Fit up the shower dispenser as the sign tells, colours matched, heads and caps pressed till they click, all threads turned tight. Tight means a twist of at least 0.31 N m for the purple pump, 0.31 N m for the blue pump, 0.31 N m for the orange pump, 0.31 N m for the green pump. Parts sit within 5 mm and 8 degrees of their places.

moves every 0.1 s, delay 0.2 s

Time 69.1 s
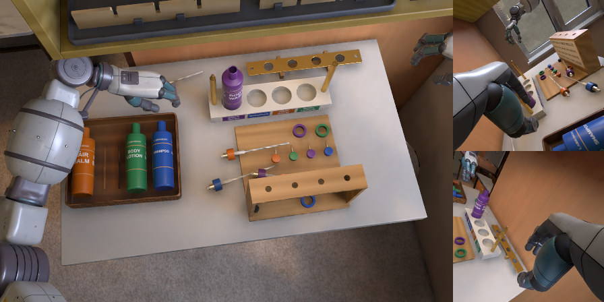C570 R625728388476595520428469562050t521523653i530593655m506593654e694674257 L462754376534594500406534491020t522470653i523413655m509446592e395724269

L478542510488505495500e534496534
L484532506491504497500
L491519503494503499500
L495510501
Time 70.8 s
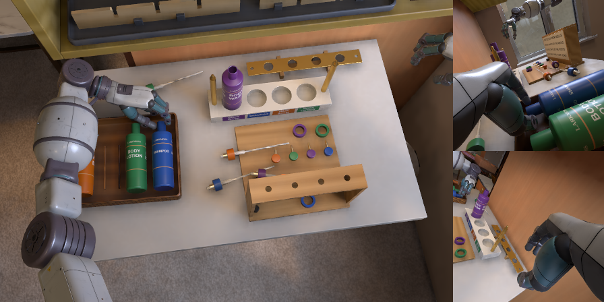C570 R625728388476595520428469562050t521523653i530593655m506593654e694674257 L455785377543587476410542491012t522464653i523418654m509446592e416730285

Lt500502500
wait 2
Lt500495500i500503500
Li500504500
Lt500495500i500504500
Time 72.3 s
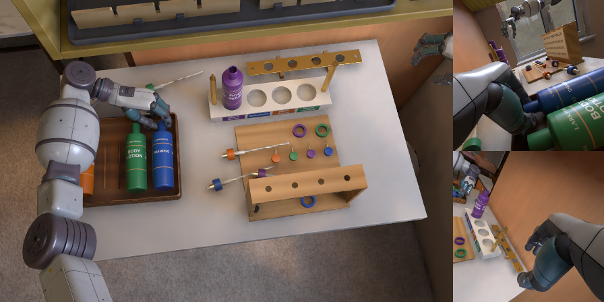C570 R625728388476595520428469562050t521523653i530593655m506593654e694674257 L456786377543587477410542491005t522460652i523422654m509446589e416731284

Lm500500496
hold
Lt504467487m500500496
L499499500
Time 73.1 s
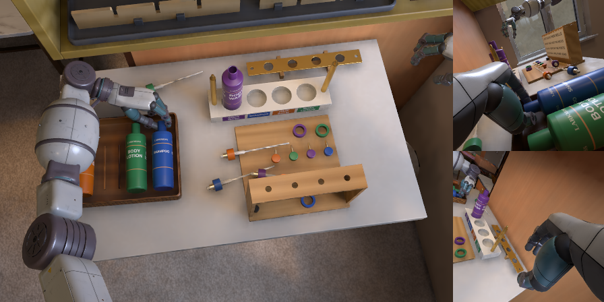C570 R625728388476595520428469562050t521523653i530593655m506593654e694674257 L456784377543588479410542491005t522459652i525422654m509446580e413731281

L500467491519500501500e465500467
L501467490520501501500
L501468491520501501500
L501469491520500501500
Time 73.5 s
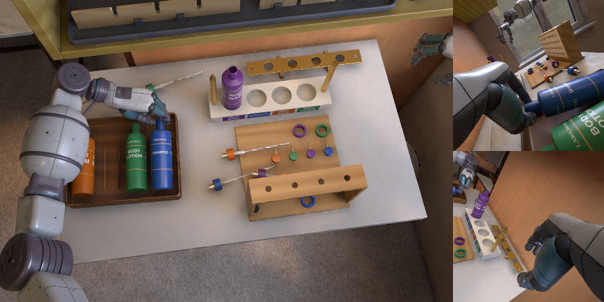C570 R625728388476595520428469562050t521523653i530593655m506593654e694674257 L456775375541591495409541499005t522459652i525422654m509445579e403731272

L500469491519500501500
L500470491519500501500
L501472491520501500500e481498474
L501472492520501500500
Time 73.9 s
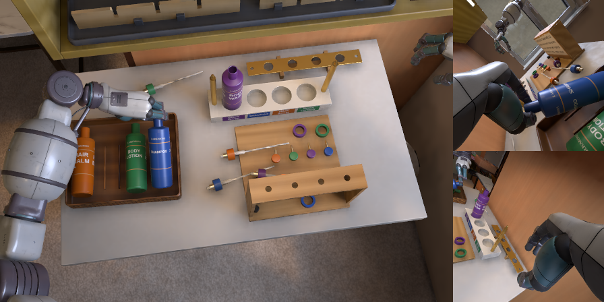C570 R625728388476595520428469562050t521523653i530593655m506593654e694674257 L456762373538590521408537510005t522459652i525422654m509445579e393731260

L500473492519500501500
L500475493519500502500t507467487m500499500
L501477493520500501500
L501478495520500501500
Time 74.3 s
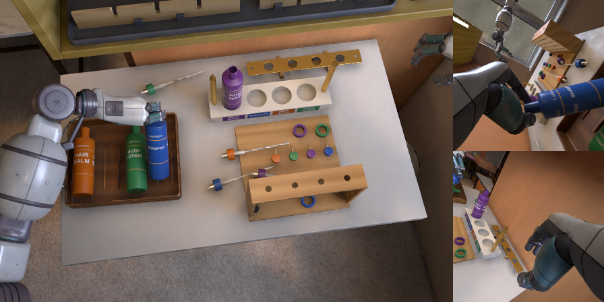C570 R625728388476595520428469562050t521523653i530593655m506593654e694674257 L456750370537582544407531520005t520459652i525422654m509445579e385731250

L500479496519500501500
L500480497519500502500e493502482
L500482498520501502500e495504482
L500483499520500501500e497506483
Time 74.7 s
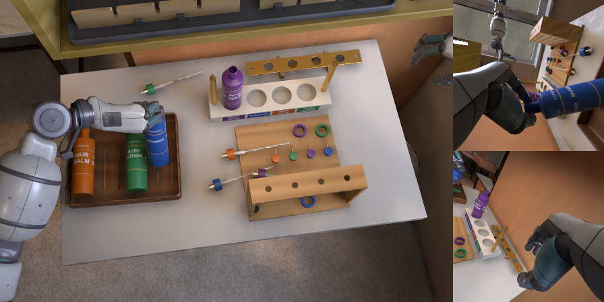C570 R625728388476595520428469562050t521523653i530593655m506593654e694674257 L457740369535565567406521528006t521459652i525422654m509444579e381732239

L500485500519500501500
L500488500517500501500
L500490501514500501500
L499493501510500501500
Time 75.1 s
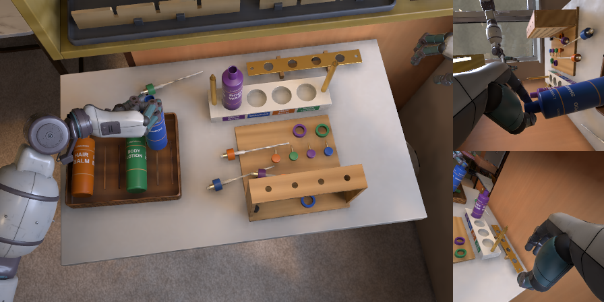C570 R625728388476595520428469562050t521523653i530593655m506593654e694674257 L457733369533548581406511532006t521459652i525422654m509444579e380734234

L500497501t507467487
hold
hold
L500500500
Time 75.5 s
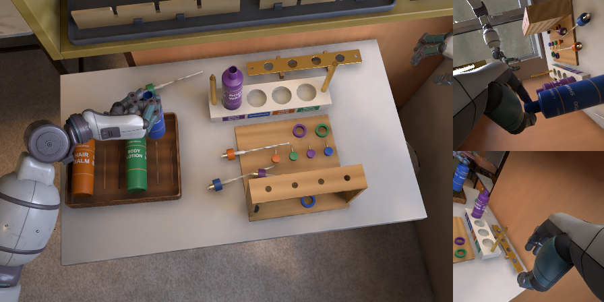C570 R625728388476595520428469562050t521523653i530593655m506593654e694674257 L457729370533536587406505534006t522459652i525422654m509444579e381737231

hold
L504500500500499500500
L511500499500498499500
L524501500501495498500
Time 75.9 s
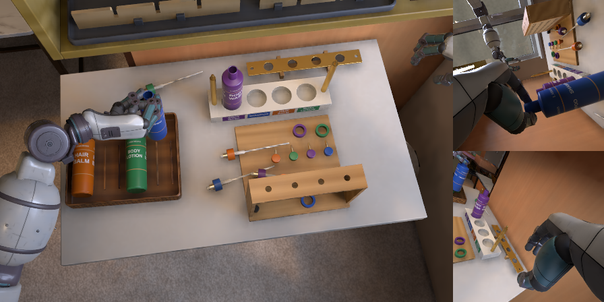C570 R625728388476595520428469562050t521523653i530593655m506593654e694674257 L457730370533536587406505533006t523459652i525422654m509444579e381737231

L538501500501492498500e504504503
L549501501501491498500e505503509
L554500503502491498500
L556501505502491498500
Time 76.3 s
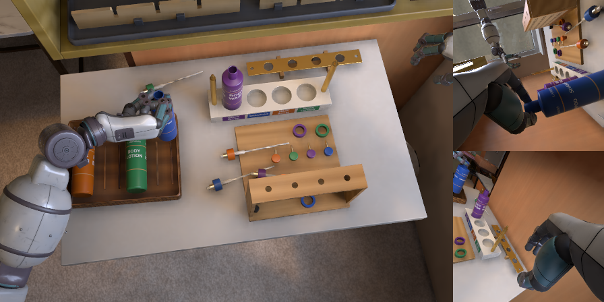C570 R625728388476595520428469562050t521523653i530593655m506593654e694674257 L467730370526535590404507526006t523459652i525422654m509444579e383738233

L556499506502492499500
L556499506501492499500
L556499507501492499500t507467486e548538527
L556500508501492499500e558544525
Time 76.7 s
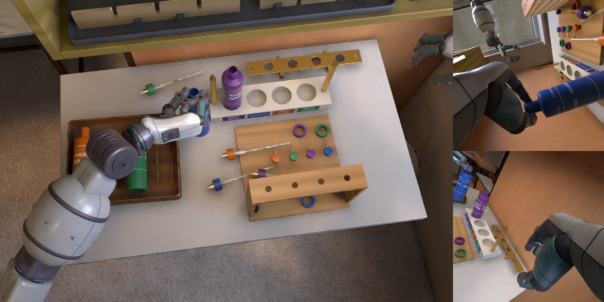C570 R625728388476595520428469562050t521523653i530593655m506593654e694674257 L489730373516533593401508514006t523459652i525422654m509444579e392745243

L556500509501492500500e565543524
L553501514502491500500e569539523
L548503522502490500500e573534523
L539507532502489501500
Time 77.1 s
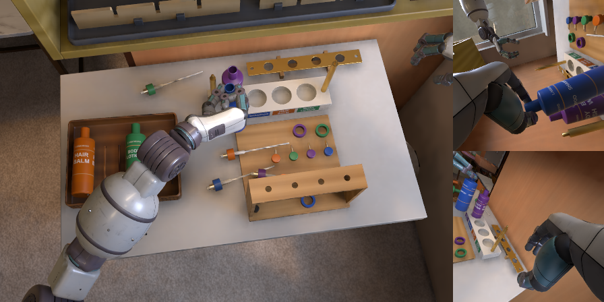C570 R625728388476595520428469562050t521523653i530593655m506593654e694674257 L510730377506531595400509503006t525459652i525422654m509444579e417761253

L527509541502489502500
L516509539501490502500t504468487
L507507529501493501500
L502504516501496500500
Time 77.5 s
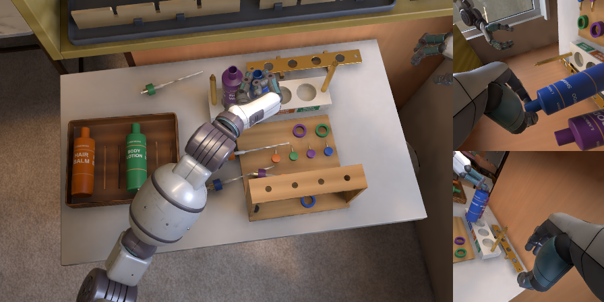C570 R626728388476595520428469562050t521523653i530593655m506593654e694674257 L524733390492529595401507489006t526459652i525422654m509444579e440769261

L500502507
hold
hold
hold
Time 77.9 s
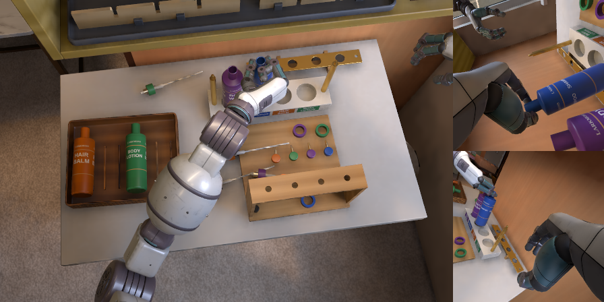C570 R625728388476595520428469562050t521523653i530593655m506593654e694674257 L525734396487528595401507485006t525459652i525422654m509444579e444769263

L500500500500500501500t503468487
L500500500500500502500
L500500501500500504500
L501501501500500505500
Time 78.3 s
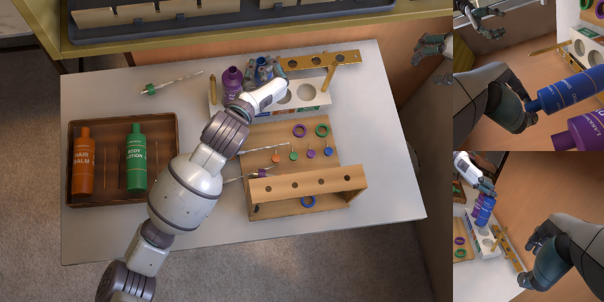C570 R625728388476595520428469562050t521523653i530593655m506593654e694674257 L525735396487528595401506485006t525459652i525422654m509444579e444769263

L501500501500500506500
L502501501500500506500
L501500501500500505500
L501501500500500503500
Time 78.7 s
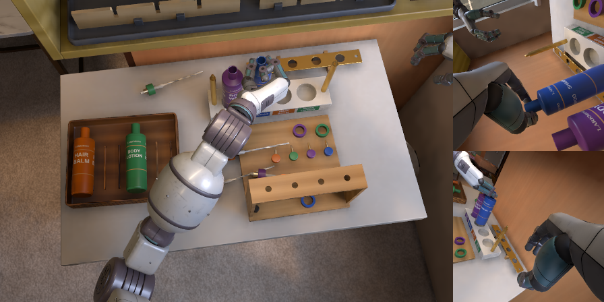C570 R625728388476595520428469562050t521523653i530593655m506593654e694674257 L525735397485527595401500485006t525459652i525422654m509444579e443768265

hold
hold
hold
L501501501
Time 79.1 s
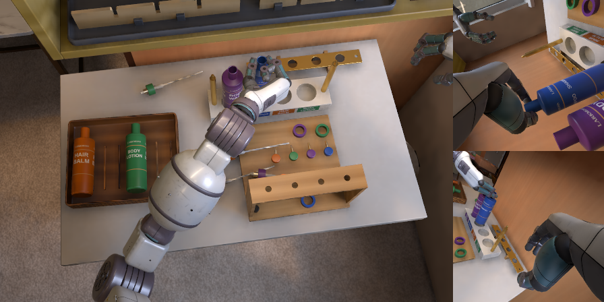C570 R625728388476595520428469562050t521523653i530593655m506593654e694674257 L525735397484526595401496485006t525459652i525422654m509444579e443767266

L501503501
L501505501t502468487i505534485
L501507500
L501507500
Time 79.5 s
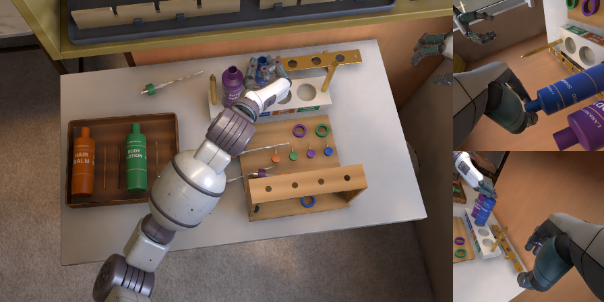C570 R625728388476595520428469562050t521523653i530593655m506593654e694674257 L525735397484526595401496485006t525459652i525422654m509444579e443767266

L501507499
L500506500
L500506500
hold
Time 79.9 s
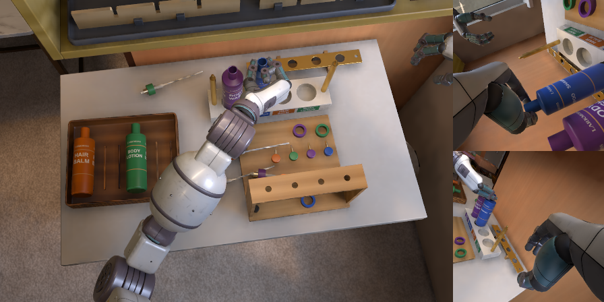C570 R625728388476595520428469562050t521523653i530593655m506593654e694674257 L526738397484526595401496485006t524459652i523422654m509444579e444768265

hold
hold
L500502500
L500499500
L500495500
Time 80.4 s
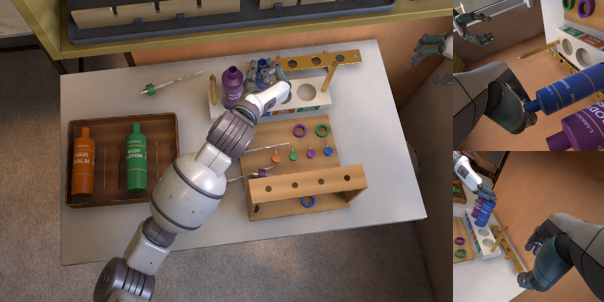C570 R625728388476595520428469562050t521523653i530593655m506593654e694674257 L526739397484526595401496485006t523459652i523422654m509444579e444768264

L500491500
L499491500500500501500
L498494499499500501500
hold
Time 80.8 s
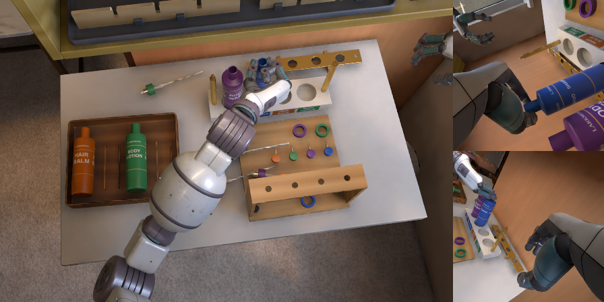C570 R625728388476595520428469562050t521523653i530593655m506593654e694674257 L526736397484526595401496485006t524459652i523422654m509444579e443767266

hold
hold
Lt502468487
hold
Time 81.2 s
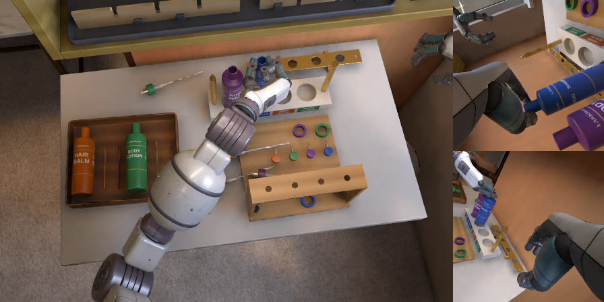C570 R625728388476595520428469562050t521523653i530593655m506593654e694674257 L525735397484527595401495485006t524459652i523422654m509444579e443766266

hold
L500501499e503503498
L501503499
L501506499
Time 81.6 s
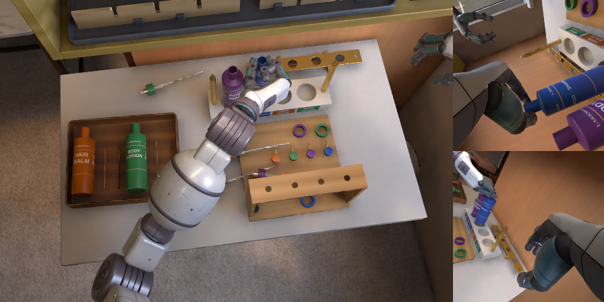C570 R625728388476595520428469562050t521523653i530593655m506593654e694674257 L525735397484527595401495485006t523459652i523422654m509444579e443766266

L501506500
L500507500
L500507499
L500506499
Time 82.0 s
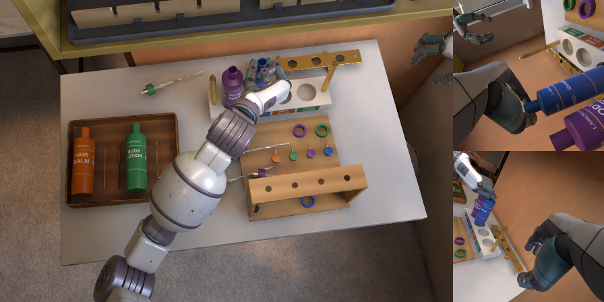C570 R625728388476595520428469562050t521523653i530593655m506593654e694674257 L525737397484527595401495485006t523459652i523422654m509444579e444767265

L500505500
L500505500
hold
hold
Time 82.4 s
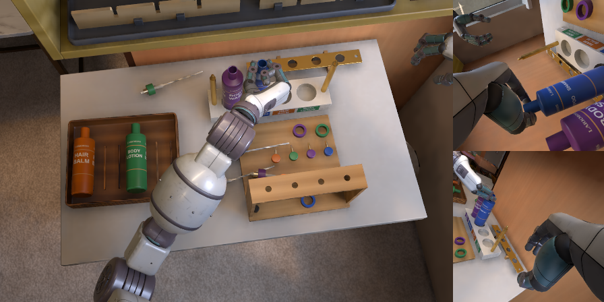C570 R625728388476595520428469562050t521523653i530593655m506593654e694674257 L526739396484526595401495485006t522459652i523422654m509444579e444768264

hold
L499501501
L500497501
L500493500
